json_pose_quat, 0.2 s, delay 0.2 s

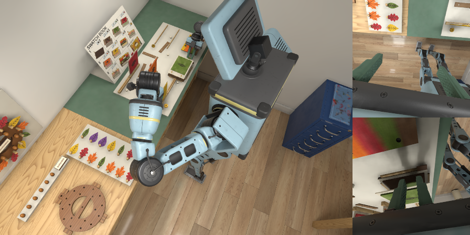R 448 -338 855, -8 53 -84, -99 -16 -1, 21. L 283 320 1229, 0 0 -100, 0 -100 0, 110. Base. Camera -29 696 2120, 21 -41 -89, -83 -55 6
{"right": {"position": [0.448, -0.338, 0.855], "rotation": [0.184, -0.730, 0.623, 0.211], "gripper": 0.021}, "left": {"position": [0.283, 0.320, 1.229], "rotation": [0.001, 1.000, 0.000, -0.002], "gripper": 0.110}, "base": [0.000, 0.000, 0.000]}

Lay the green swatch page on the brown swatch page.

{"right": {"position": [0.446, -0.338, 0.834], "rotation": [0.184, -0.727, 0.626, 0.211], "gripper": 0.000}, "left": {"position": [0.282, 0.320, 1.228]}}
